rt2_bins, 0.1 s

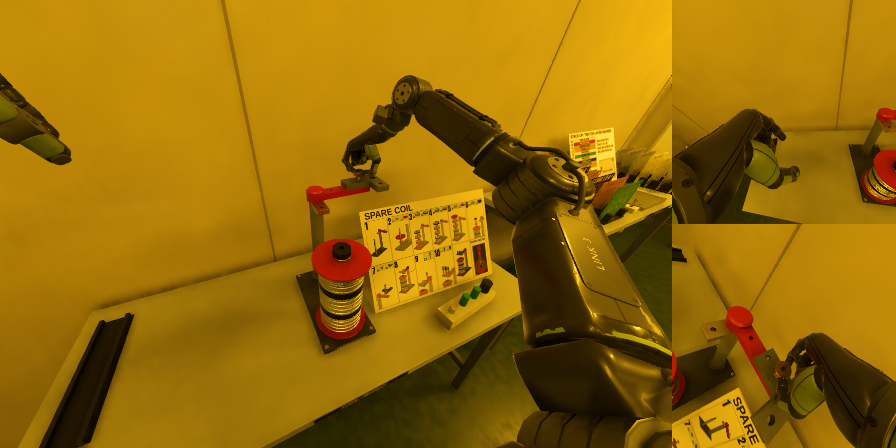R 615 -329 355, 0 0 -100, 87 50 0, 8, tips 17 31 105, 18 64 108, 6 45 63, -10 43 56, -22 42 51. L 361 100 549, 22 -30 -93, -90 -42 -8, 29, tips 15 -16 125, 15 -77 125, 6 -43 74, -10 -41 66, -21 -39 60. Base. Head -23 34. Camera 104 -36 587, 76 -33 -56, -40 -92 0

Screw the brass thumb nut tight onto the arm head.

0 128 128 127 128 128 128 255 128 128 128 128 128 128 128 128 128 128 128 128 128 128 128 128 128 128 128 128 128 178 128 128 128 128 128 128 128 128 128 128 128 128 128 128 128 128 128 128 128 128
